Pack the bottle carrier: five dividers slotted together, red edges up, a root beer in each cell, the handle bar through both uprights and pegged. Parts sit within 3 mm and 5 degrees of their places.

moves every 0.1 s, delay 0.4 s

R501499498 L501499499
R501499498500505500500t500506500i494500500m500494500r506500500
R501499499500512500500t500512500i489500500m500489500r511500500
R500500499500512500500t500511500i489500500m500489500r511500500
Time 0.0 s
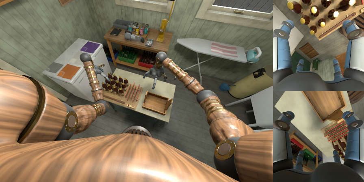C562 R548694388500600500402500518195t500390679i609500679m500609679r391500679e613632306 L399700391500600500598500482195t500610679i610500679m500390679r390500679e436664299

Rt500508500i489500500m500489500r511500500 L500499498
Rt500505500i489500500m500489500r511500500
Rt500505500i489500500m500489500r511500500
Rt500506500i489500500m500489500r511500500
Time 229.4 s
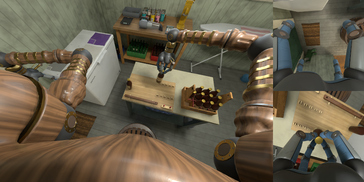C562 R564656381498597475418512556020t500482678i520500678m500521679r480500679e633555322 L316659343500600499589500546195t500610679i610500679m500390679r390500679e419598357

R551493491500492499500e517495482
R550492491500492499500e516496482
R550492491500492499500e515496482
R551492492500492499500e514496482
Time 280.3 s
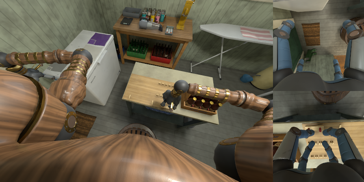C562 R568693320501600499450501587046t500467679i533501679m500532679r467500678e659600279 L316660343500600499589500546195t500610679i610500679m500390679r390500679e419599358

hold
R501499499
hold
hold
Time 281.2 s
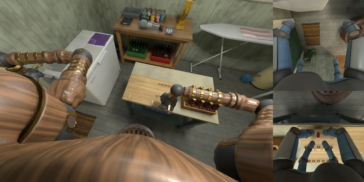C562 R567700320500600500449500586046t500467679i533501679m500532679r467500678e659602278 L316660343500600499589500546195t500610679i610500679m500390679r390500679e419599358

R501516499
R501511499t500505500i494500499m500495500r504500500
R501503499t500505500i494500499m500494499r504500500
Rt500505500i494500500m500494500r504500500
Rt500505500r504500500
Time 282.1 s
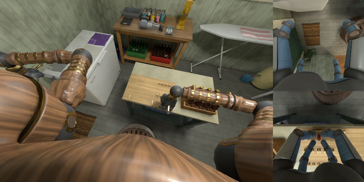C562 R568704320500600500449500586028t500476679i524500679m500524679r474500679e658604278 L316660343500600499589500546195t500610679i610500679m500390679r390500679e419599358

Rt500505500i494500499m500494499r505500500
Rt500505500i494500500m500494500r505500500
Rt500505500i494500500m500494500r505500500
Rt500500499i500500499m500500499r505500499
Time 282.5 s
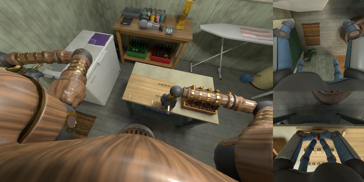C562 R568704320500600500449500586016t500483679i517500679m500518679r479500679e658604278 L316660343500600499589500546195t500610679i610500679m500390679r390500679e419599358

Rr503500500
Rt500506497i491500496m500490495r506500497
Rt500510496i485500494m500485494r510500494
Rt500510496m500486494
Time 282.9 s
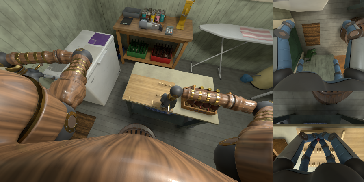C562 R568704320500600500449500586008t500486680i513500681m500514681r484500679e658604278 L316660343500600499589500546195t500610679i610500679m500390679r390500679e419599358

Ri487500493r510501494
R501498499
R501489499
R502476500
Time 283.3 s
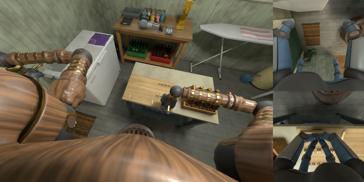C562 R567704320500600500449500586007t500487679i512500680m500513680r485499679e658604278 L316660343500600499589500546195t500610679i610500679m500390679r390500679e419599358

R505463502
R510455504i487500492m501486492r511500493
R518455507499500499500t500510494i485500491m501484491r513500492e511466501
R525458511t500511494i484500491m501483490r514500492e512463498
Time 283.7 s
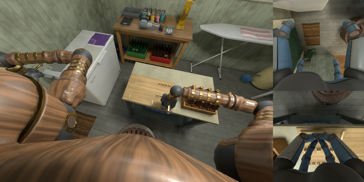C562 R568701320500600500449500586006t500487680i511500680m500513680r485500679e659602278 L316660343500600499589500546195t500610679i610500679m500390679r390500679e419599358

R528459514499500499500t500512494i483500490m501482490r515500492
R529459514
R530458513500499499500
R530458513500499498500
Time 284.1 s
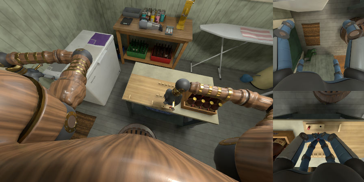C562 R573682323501600500449501586006t500487679i511500680m500513680r485500678e665588277 L316660343500600499589500546195t500610679i610500679m500390679r390500679e419599358

R529459514
R529460514499500499500e505467492
R532462515
R535467517500500499500
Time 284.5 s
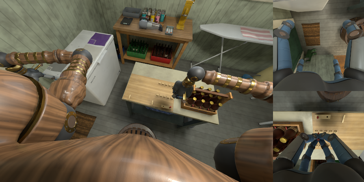C562 R586663330503600500449502586006t500488680i511500680m500513680r485500679e669573271 L316660343500600499589500546195t500610679i610500679m500390679r390500679e418599358

R540481519
R542495520
R531509514
R516516507500500499500e500505503
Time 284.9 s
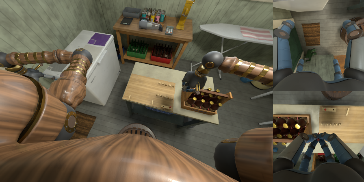C562 R599646337504600499448503586006t500488680i511500680m500513680r485500679e672560265 L316660343500600499589500546195t500610679i610500679m500390679r390500679e418599358

R506513502
R501506499
Rt500510494i486499492m501484491r512501493
Rt500509495i488499493m502487492r510501494
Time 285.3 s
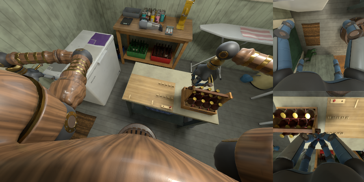C562 R614646344504600498448503586006t500488680i511500680m500513680r485500679e672561262 L316660343500600499589500546195t500610679i610500679m500390679r390500679e418599358

hold
Rr510500494
R500500500m501486493
R501503500501500499500
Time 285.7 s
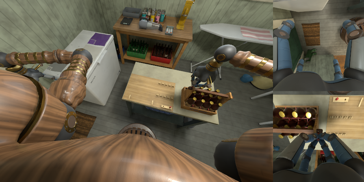C562 R615649345505600498448504586006t500488680i511500680m500513680r485500679e673561262 L316660343500600499589500546195t500610679i610500679m500390679r390500679e418599358

R501507499
R500509499
R501510499
R501509498501500501500
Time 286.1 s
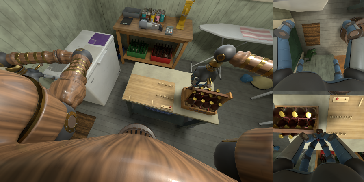C562 R615649345505600499448504586006t500488680i512500680m500514680r485500679e672561263 L316660343500600499589500546195t500610679i610500679m500390679r390500679e418599358

R502507498501500502500
R503505498501500503500
R504503498501500503500
R503501498501500502500
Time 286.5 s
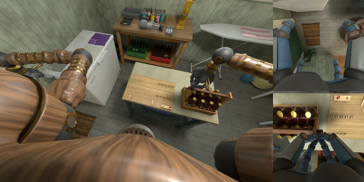C562 R615653345506600499448503586006t500488680i512500680m500513680r485500679e673565262 L316660343500600499589500546195t500610679i610500679m500390679r390500679e418599358

R501500499
Ri486499492m501484491r511500494
Rt500511494i485499491m501483490r513500493
Rt500508495i488499493m501486492r510500494
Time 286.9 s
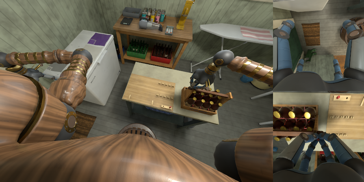C562 R616655345502600501448500586006t500488680i512500680m500514680r485500679e673567259 L316660343500600499589500546195t500610679i610500679m500390679r390500679e418599358

Rt500503498i496500498m500495498r503500498
Rt500499500i501500500m500501500r499500500
Rt500499500i501500500m500502500r499500500
Rt500498500i502500500m500502500r498500500
Rt500497500i502500500m500502500r498500500
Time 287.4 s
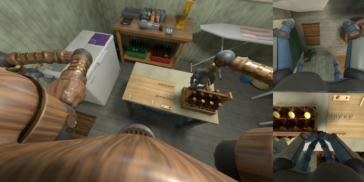C562 R616655345501600501448500586006t500487679i512500680m500513680r485500679e673567259 L316660343500600499589500546195t500610679i610500679m500390679r390500679e418599358

Rt500493500i507500499m500506499r494500500
Rt500489500i509500499m500508499r491500500
Rt500489500m500506499r494500500
Rt500492500r498500500
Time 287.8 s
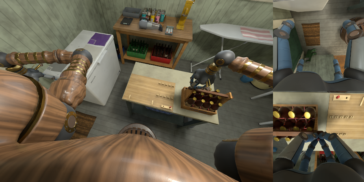C562 R616655345501600501448500586011t500486679i514500680m500516681r483500679e673567259 L316660343500600499589500546195t500610679i610500679m500390679r390500679e418599358

Rr501500500
Rt500500499
R500499499t500503500
Rt500504500
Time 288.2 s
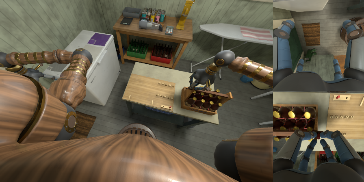C562 R616656345501600501448500586028t500475679i522500679m500523679r476500679e673567259 L316660343500600499589500546195t500610679i610500679m500390679r390500679e418599358

R500498499m500499500
hold
R500497498
R500489498
R498480497
